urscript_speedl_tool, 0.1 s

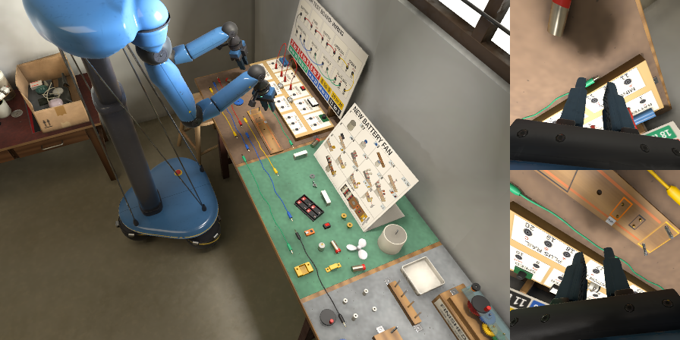R 72 1239 1305, 28 95 11, -89 21 39, 25. L -53 1238 1616, 27 96 11, 36 -21 91, 25. Base. Camera 1339, 0 80 61, 100 0 0

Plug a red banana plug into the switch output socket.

speedl(in_tool([0.088, -0.043, -0.013, 0.11, 0.70, -0.54]), a=5) # right
rq_move(186) # right
speedl(in_tool([0.046, 0.006, -0.025, -0.13, 0.69, 0.51]), a=5) # left
rq_move(186) # left
set_base([0.000, 0.000, 0.00])
